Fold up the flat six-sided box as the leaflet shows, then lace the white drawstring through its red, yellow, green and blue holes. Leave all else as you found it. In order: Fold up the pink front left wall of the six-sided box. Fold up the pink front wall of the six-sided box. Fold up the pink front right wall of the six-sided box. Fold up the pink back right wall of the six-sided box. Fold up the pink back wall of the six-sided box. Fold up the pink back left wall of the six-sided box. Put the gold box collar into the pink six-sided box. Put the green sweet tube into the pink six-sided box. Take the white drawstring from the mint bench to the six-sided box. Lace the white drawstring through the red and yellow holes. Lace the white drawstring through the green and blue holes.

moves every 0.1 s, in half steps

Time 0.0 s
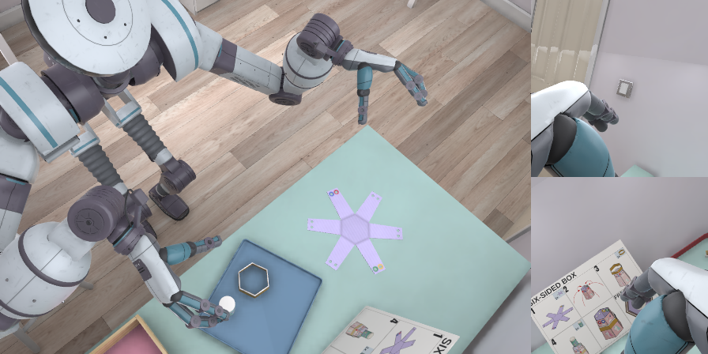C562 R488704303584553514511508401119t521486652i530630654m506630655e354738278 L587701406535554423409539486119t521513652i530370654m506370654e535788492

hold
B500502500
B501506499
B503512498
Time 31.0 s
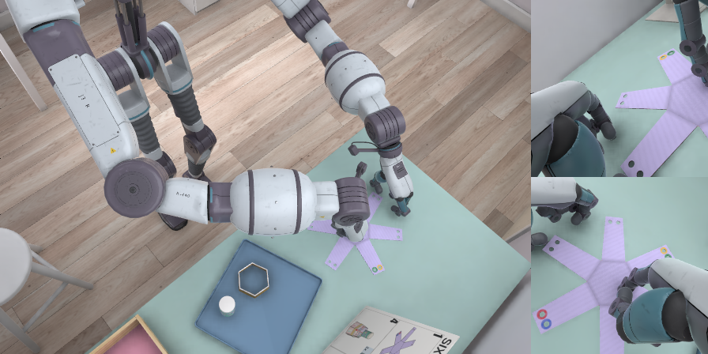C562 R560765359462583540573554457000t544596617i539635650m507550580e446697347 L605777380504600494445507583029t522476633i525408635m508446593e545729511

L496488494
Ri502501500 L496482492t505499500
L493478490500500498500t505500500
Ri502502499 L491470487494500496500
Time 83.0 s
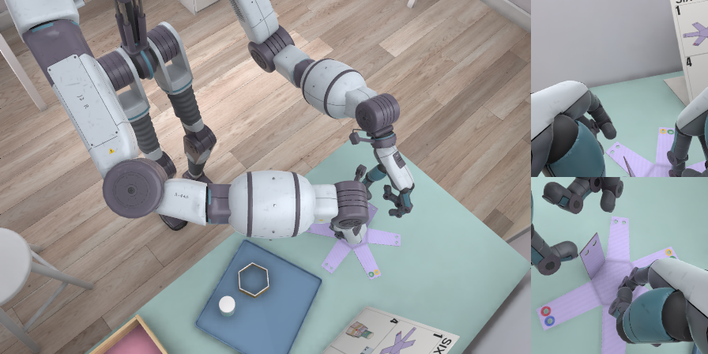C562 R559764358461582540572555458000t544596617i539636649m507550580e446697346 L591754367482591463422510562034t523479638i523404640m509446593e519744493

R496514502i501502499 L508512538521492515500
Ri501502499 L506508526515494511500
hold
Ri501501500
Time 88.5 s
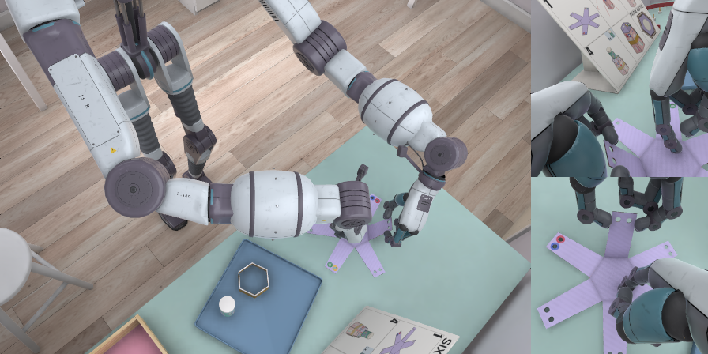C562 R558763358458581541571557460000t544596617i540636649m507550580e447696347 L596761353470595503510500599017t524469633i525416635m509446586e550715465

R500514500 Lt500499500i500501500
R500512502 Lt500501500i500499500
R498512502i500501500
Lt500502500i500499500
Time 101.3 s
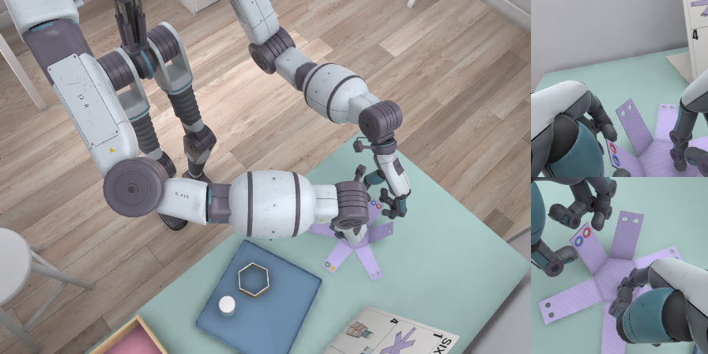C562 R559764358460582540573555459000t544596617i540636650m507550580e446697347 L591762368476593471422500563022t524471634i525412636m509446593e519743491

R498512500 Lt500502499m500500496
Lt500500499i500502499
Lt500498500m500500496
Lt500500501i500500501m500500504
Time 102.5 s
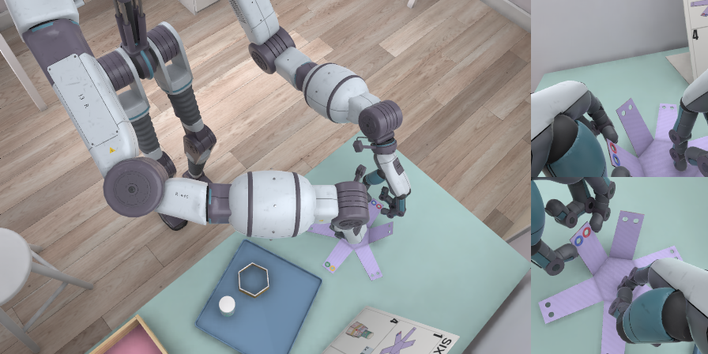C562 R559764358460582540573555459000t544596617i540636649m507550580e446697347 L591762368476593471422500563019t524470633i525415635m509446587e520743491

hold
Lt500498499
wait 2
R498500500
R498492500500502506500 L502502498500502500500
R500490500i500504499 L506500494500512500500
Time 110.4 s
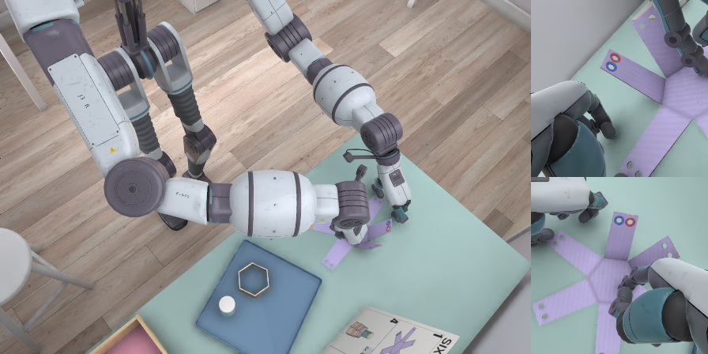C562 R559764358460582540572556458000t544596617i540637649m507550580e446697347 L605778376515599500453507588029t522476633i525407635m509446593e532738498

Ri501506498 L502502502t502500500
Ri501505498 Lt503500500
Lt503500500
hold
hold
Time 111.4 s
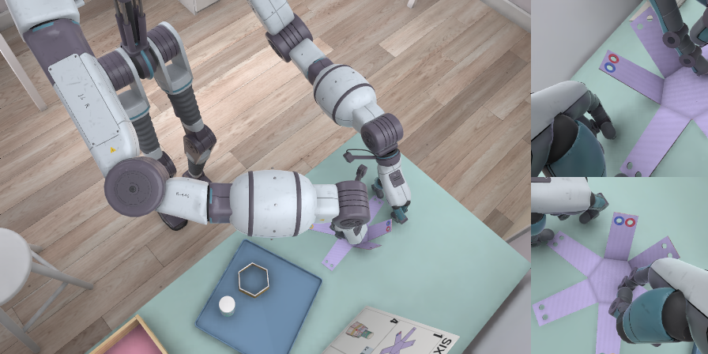C562 R559764358460582540572556458000t544596617i540636650m507550580e446697347 L605778376515599501454506588030t523477633i525407635m509446593e532738498

L496500492
Ri501506497 L496496494t504499499
Ri502505497 L496492494
L496488492t505498499
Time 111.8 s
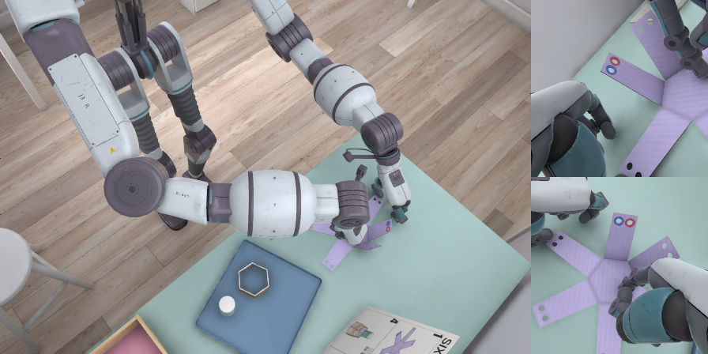C562 R559764358460582540572555458000t544596617i539636649m507550580e446697347 L605776376515599500454506588030t523477633i525407635m509446593e532738498

Ri502505498 L495482490
L493476488496498500500
L489468487488498503500t506499499
Ri503505498 L485462485478500503500
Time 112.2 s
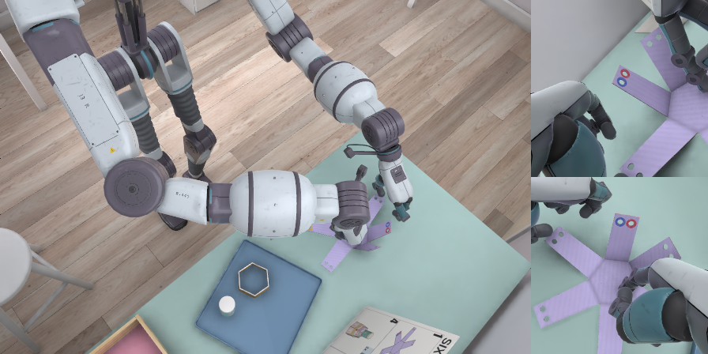C562 R559764357460582540572555457000t544596617i539637650m507550580e446697347 L604770374514599495454511588029t523476633i525407635m509446593e532738498

L483458481468500506500
Ri504504498 L481458479464500506500
L476458473462498506500
L472464468462496508500
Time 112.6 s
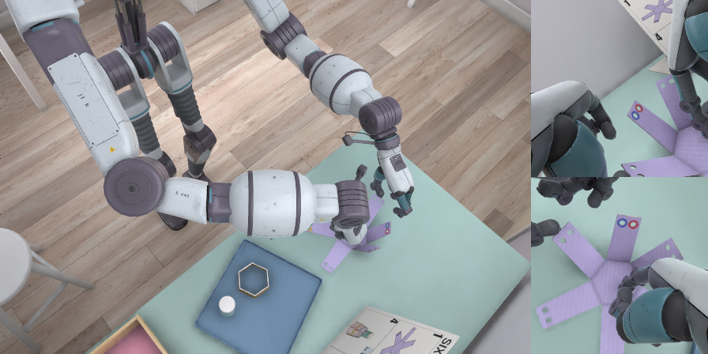C562 R559764358460583540572555457000t544596617i540638649m507550580e446697347 L600761370510596474454528584028t525475632i525407635m509446593e528740503

Ri503503499 L470472464467496510500
Ri503502499 L470476462473498510500t500501501
Ri502502499 L470478462477500511500t497501501
R500508502 L470490462479500515500t496501501
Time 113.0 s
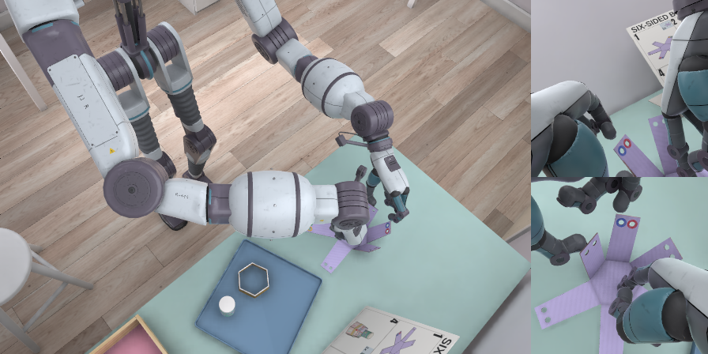C562 R559764357460583540572555458000t544596617i542638649m507550580e446697347 L593755361503589455450541576029t527476633i525407635m509446593e522744501

Ri501501499 L470500460481500515500
R498510504 L472506462483498513500
Ri501501500 L474512467485500513500
L478518473487500511500
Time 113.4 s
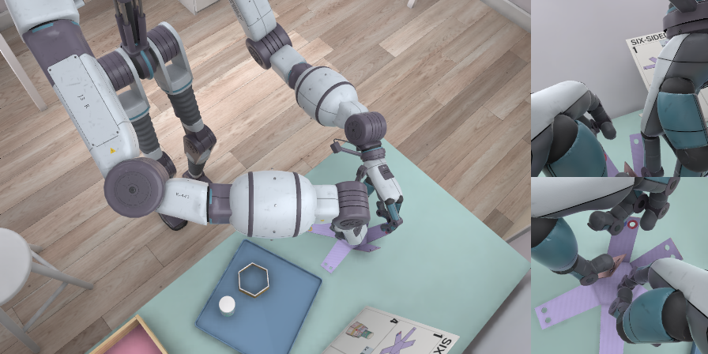C562 R559764357460582540572555458000t544596617i541638649m507550580e446697347 L586755352494582443445545570030t524476633i525407635m509446593e517745497

Ri500501500 L481524477492500506500
Ri501500500 L483530479496500502500
Ri501500500 L489530483
L491526488
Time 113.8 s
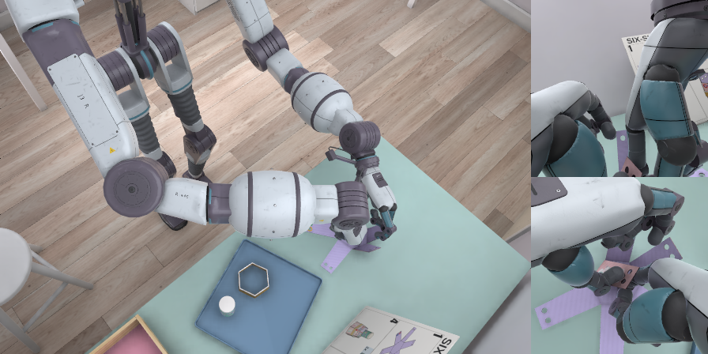C562 R559764357460582541572555457000t544596617i541638649m507550580e446697347 L583759349492580440444546569028t524475632i525407635m509446593e515746495

Ri499499500 L493524490
hold
Ri499498501 Lt501503503
Ri499497501
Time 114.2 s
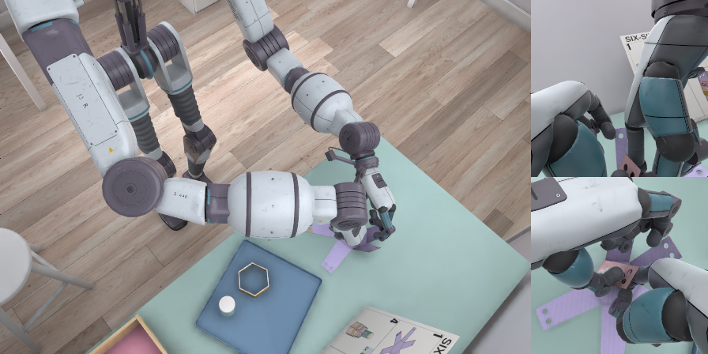C562 R558764358461582542571555457000t544596617i541638649m507550580e446697347 L583760349491580441444545570027t524474631i525407635m509446593e515746495

Lt501504504
Ri498497501
Lt501505505
Ri498496502 Lt501506505
Lt501506506
Ri498495502 Lt501507506
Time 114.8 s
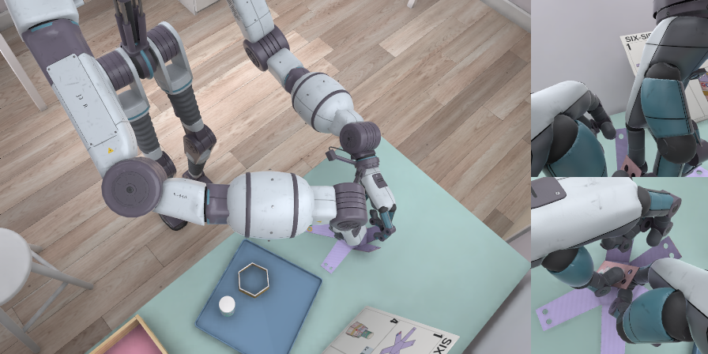C562 R559764357462582542572555457000t544596617i541638649m507550580e445697347 L583760349491580441444545570027t524474632i525407635m509446593e515746495

Ri498495502
Lt501507505
L495522490
Ri498495502 Lt501508504
hold
Ri497495502 L498518492500496500500t500509504
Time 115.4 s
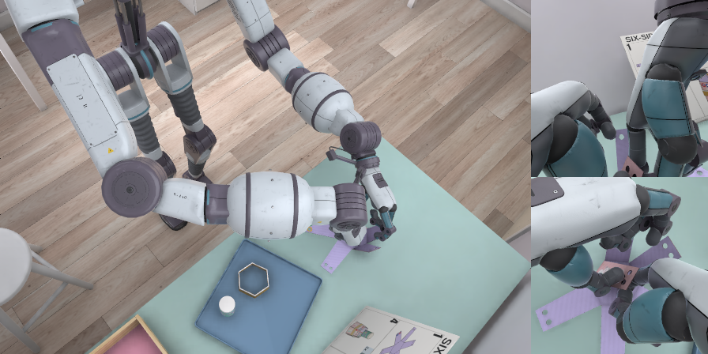C562 R559764357462582542572555457000t544596617i540637649m507550580e445697347 L583760349491580441444545570028t525475633i525407635m509446593e515746495

L508502504506494504500
Ri498495502 L519484519512490507500t500509504
L530466532517486511500e497498484
L535456544521486515500t500501501i499499502e509492483
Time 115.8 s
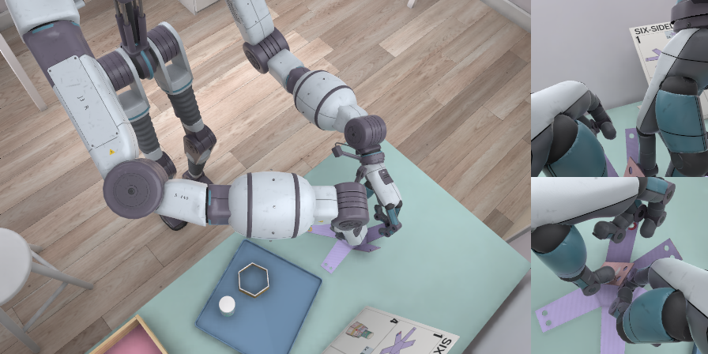C562 R559764357461583541572555458000t544596617i539635650m507550580e446697347 L586756353489584447438535570036t524483637i525407635m509446593e515746493

R496508504i500497501 L527472550525486517500t499496500i499499503
L519496551527486516500i499499503
R496510502 L515508549527486518500t498496500i499499503
R496512502i501501499 L515510547525488519500t497498502i499498503
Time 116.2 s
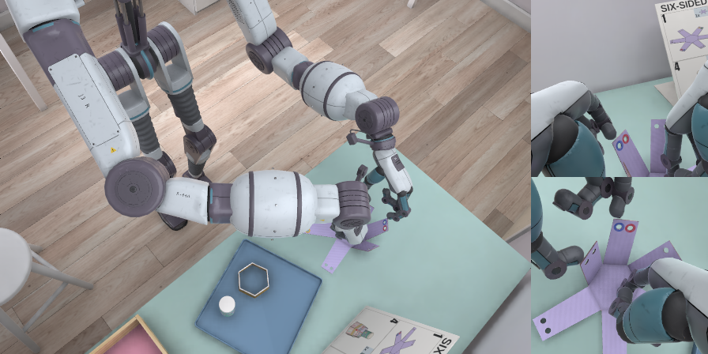C562 R559764358460582540572556458000t544596617i539631651m507550580e446697347 L591754364482590461427515567034t523480638i524405639m509446593e518744491

Ri501502499 L510510541523490515500t500500503
Ri501504499 L508510532519492511500
R496510504i501504499 L505506518510496507500t502501501
R496512504i502506498 Lt501501500
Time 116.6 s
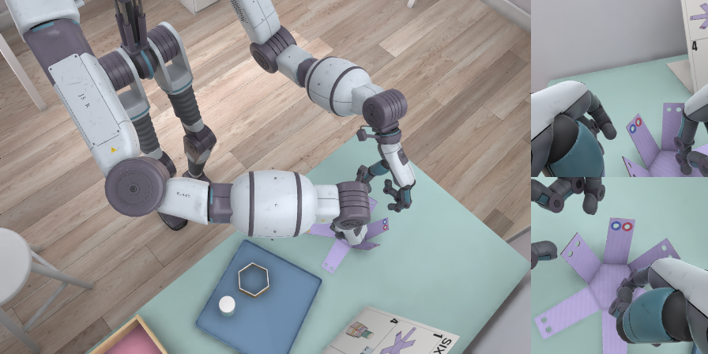C562 R559764358460582540572556458000t544596617i539632651m507550580e447697347 L592755371476593470423501564034t523480641i523404641m509446593e521743491

hold
R498512502i502506497
Ri502507497
Ri502508497
Ri502507497
L502504502
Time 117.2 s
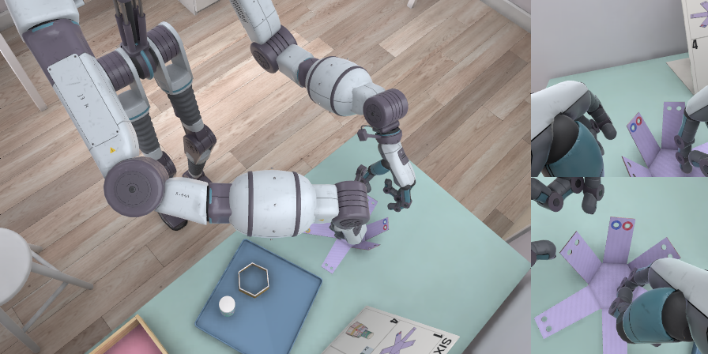C562 R558764358460582540572556458000t544596617i540633650m507550580e446697347 L592755371476593471423500564035t523480640i523404641m509446593e521743491

Ri502508497
Ri502507498
hold
Ri502509497
Ri502510496 L496506498500496500500
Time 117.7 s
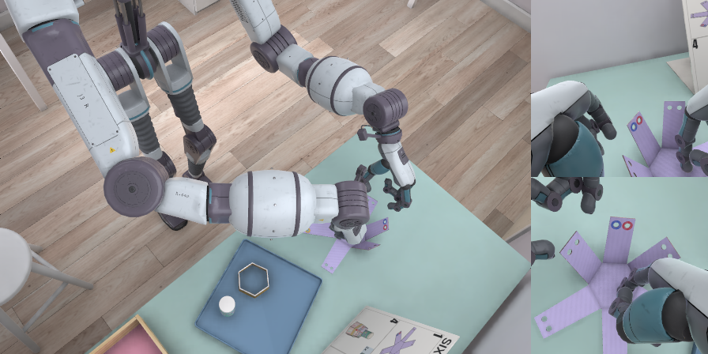C562 R558764358460582540572556458000t544596617i540633651m507550580e446697347 L592755372476593471423500564035t523480640i523404641m509446593e521743491

Ri502511496 L488510501500488500500
L482514499500486500500
Ri503512495 L484520495500490500500e484510507
Ri503512495 L487526491502494500500e503502518
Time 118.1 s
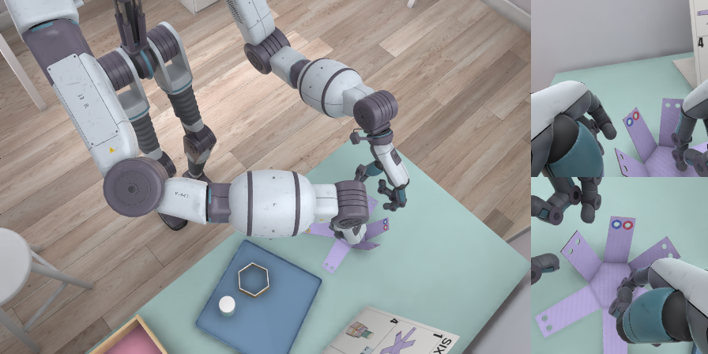C562 R558764358460582540572555458000t544596617i540634650m507550580e446697347 L589757371478593469418500557035t523480640i523404641m509446593e516745492

R502512500i503512495 L493532490e509498517
L497526490e504498508
L500516494
R498512500i501510495
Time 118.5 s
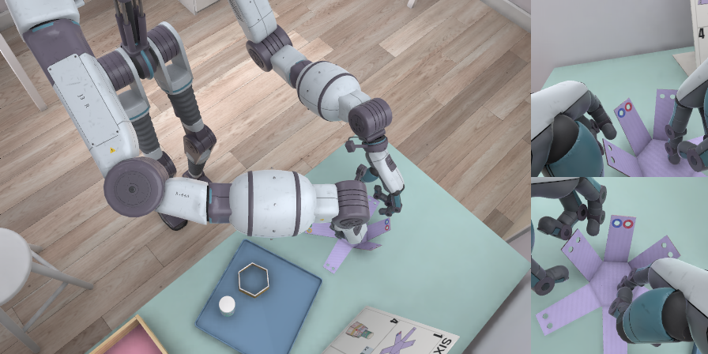C562 R559764358460582540572555458000t544596617i541638649m507550580e446697347 L587762370479593470417500556035t523480640i523404641m509446593e517745494

hold
Lt501496493i501504494
Ri500508496 Lt501493493i502507494
Ri499507497 Lt501490494i502509495
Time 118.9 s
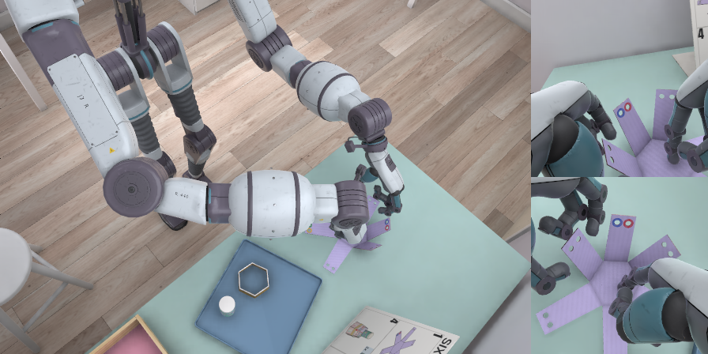C562 R558764358460582540572555458000t544596617i542639649m507550580e446697347 L587762370479593469417500556029t524476635i524408636m509446593e517745494

Lt500494500i500501500
R500510498i499506497 Lt500500499i500500499m500500498
Lt500506501i500501500m500499500
R500512500i499505497 Lt500502499i501505500
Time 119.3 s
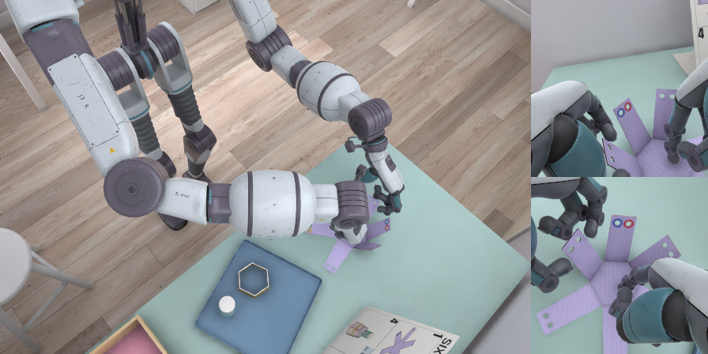C562 R559764358460582540572555459000t544596617i541638648m507550580e446697347 L587762370479593469417500556025t524473634i525411635m509446592e517745494

Ri499505498 Lt500497499m500500501
Lt500496499i500504500
R498510498 Lt500495500i500502500
Ri499504499 Lt500496500i500500499
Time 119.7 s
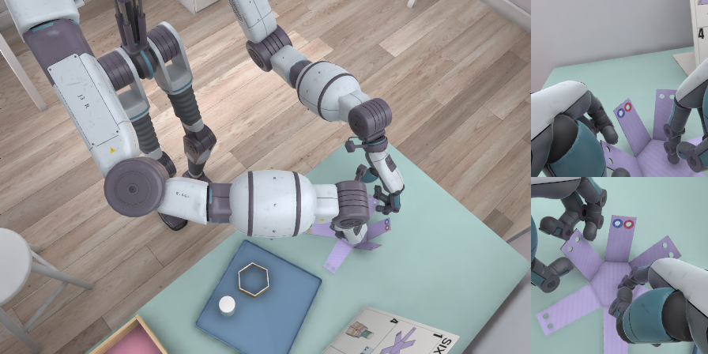C562 R559764358460582540572555459000t544596617i541638649m507550580e446697347 L587762370479593469417500556020t524471633i525415636m509446593e517745494

R498512498 Lt500498500i500501499
Lt500501499i500503499m500500498
Ri499504499 Lt500502500m500500496
Ri499504498 Lt500501500
